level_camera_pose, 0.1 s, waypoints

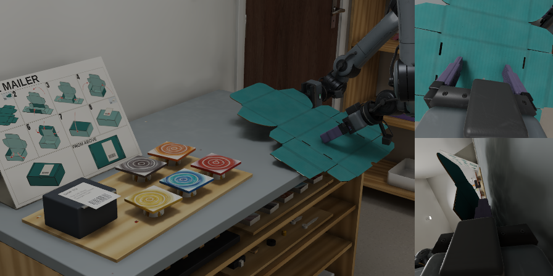R 277 658 1991, -77 14 -63, 11 99 9, 0. L 379 672 1781, -62 61 49, 62 0 78, 94. Base. Camera 1548, 0 36 93, 100 -1 0
R569664748423514437511599509000 L595668695438561549562500578094 B500500500

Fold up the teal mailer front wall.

R569665748423514437511599509000 L594670696439562549563500578094
